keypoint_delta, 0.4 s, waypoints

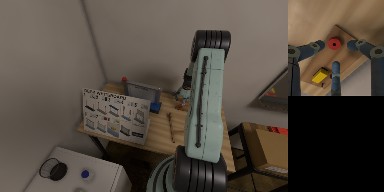R 276 733 590, -1 100 0, 18 0 98, 48, tips 0 -32 146, 28 16 146, -28 16 147. Base. Camera 805, 0 75 66, 100 0 0

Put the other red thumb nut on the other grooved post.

R504507495502501505501501496t500501500i500500500m500500500 B500500500
